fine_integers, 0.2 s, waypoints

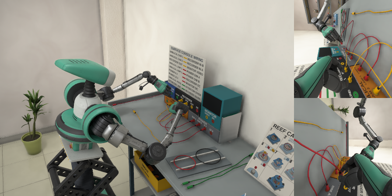R 613 -90 130, 68 25 -69, -33 94 2, 2, tips 14 35 125, 16 58 126, 6 45 63, -10 43 56, -22 42 51. L 667 117 174, 73 -9 -68, 12 99 1, 12, tips 15 -28 124, 15 -66 126, 6 -43 74, -10 -40 66, -21 -39 59. Base. Camera -261 -1272 948, 43 79 -43, 88 -47 0
61290,-8955,13000,-3830,23090,1916,189,1402,3462,12450,1627,5788,12617,647,4515,6274,-1002,4255,5580,-2184,4203,5093,66684,11684,17377,1462,23111,-547,1222,1466,-2751,12402,1517,-6622,12570,614,-4325,7435,-1014,-3996,6606,-2108,-3944,5925,0,0,0

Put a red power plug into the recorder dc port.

65240,-8986,14571,-1949,23171,912,0,1600,4967,12005,1865,4288,12066,645,4471,6277,-1019,4278,5548,-2120,4115,5161,66632,11684,17346,1463,23113,-553,1233,1481,-2751,12407,1561,-6622,12493,608,-4327,7447,-1021,-3995,6608,-2072,-3947,5935,12,1,2
